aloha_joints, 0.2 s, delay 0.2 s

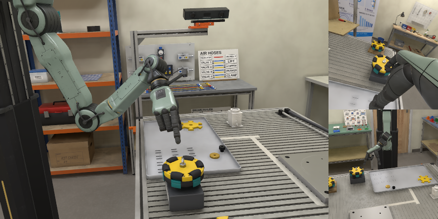R joints 0 16 117 -42 -108 71, 599 -128 163, 30 -4 -95, 5 -100 6, 77, tips 19 -10 148, 19 121 150, 8 52 90, -13 49 79. Torso joints 731. Base. Camera 687 -980 517, -15 94 -30, 99 14 -4
[-0.005, 0.283, 2.037, -0.725, -1.879, 1.231, 0.67, 0.019, -0.010, 0.148, 0.019, 0.121, 0.150, 0.008, 0.052, 0.090, -0.013, 0.049, 0.079, 0.731, 0.000, 0.000, 0.000]

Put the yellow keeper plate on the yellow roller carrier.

[-0.331, 0.209, 1.981, -0.976, -1.762, 1.204, 0.71, 0.019, -0.013, 0.148, 0.019, 0.125, 0.149, 0.008, 0.052, 0.090, -0.014, 0.049, 0.079, 0.731, 0.000, 0.000, 0.000]
